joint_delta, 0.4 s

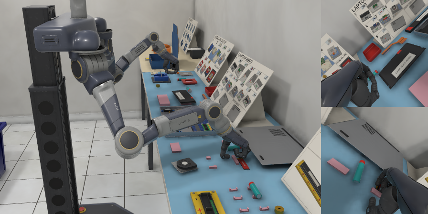R joints 49 46 -62 79 34 -67 13, 593 -282 -3, -4 0 -100, 100 2 -4, 19, tips 17 23 106, 17 70 107, 6 43 74, -10 40 66, -21 39 59. L joints 76 52 -40 83 58 -90 -31, 460 503 113, 0 -1 -100, -99 17 0, 0, tips 17 -41 106, 20 -50 107, 7 -45 63, -10 -43 56, -22 -42 51. Torso joints 530. Base. Camera 219 -1321 620, 9 93 -36, 100 -10 0

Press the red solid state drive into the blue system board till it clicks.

R520505511483522507459501t500500500i500501501m500500500r500500500l500500500 Lt503484489i503514489m500500500r500500500l501500501 B500500500
